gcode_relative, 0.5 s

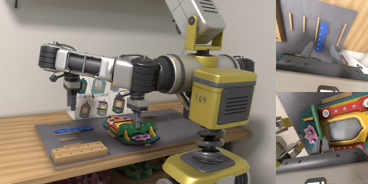R 341 52 73, -12 0 -99, 99 0 -12, 5. L 509 302 137, 0 1 -100, 100 -3 0, 56. Base. Camera -610 630 509, 83 -50 -25, -50 -86 7

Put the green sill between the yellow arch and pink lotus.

T1 G91 G1 X-2.5 Y0.2 Z-3.8 A0.0 B0.0 C0.0 S0.1
